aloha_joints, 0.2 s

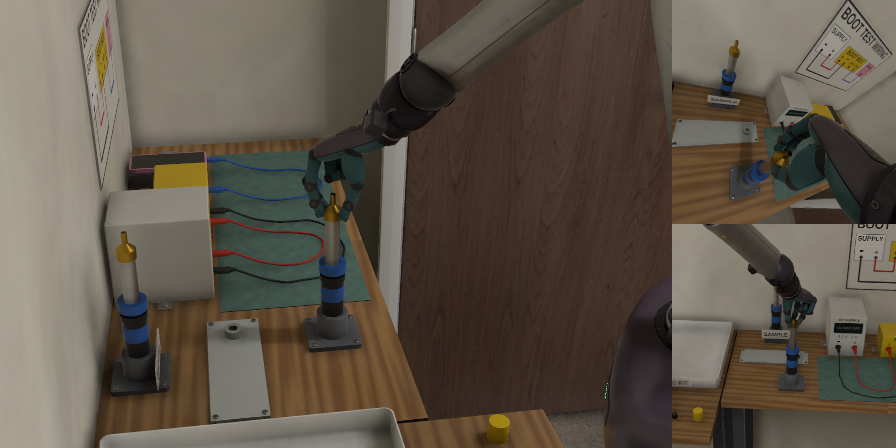R joints 41 35 19 101 44 14 -67, 584 -160 220, 5 8 -100, 100 -1 5, 18, tips 15 27 125, 25 59 125, 6 61 125, -10 43 56, -22 42 51. Torso joints 762. Camera 114 806 779, 38 -79 -48, -90 -44 1
[0.708, 0.617, 0.336, 1.767, 0.776, 0.253, -1.164, 0.18, 0.015, 0.027, 0.125, 0.025, 0.059, 0.125, 0.006, 0.061, 0.125, -0.010, 0.043, 0.056, -0.022, 0.042, 0.051, 0.762]

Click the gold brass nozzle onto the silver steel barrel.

[0.715, 0.625, 0.345, 1.770, 0.779, 0.241, -1.173, 0.03, 0.019, 0.062, 0.110, 0.020, 0.041, 0.117, 0.006, 0.045, 0.117, -0.011, 0.043, 0.056, -0.021, 0.041, 0.051, 0.762]
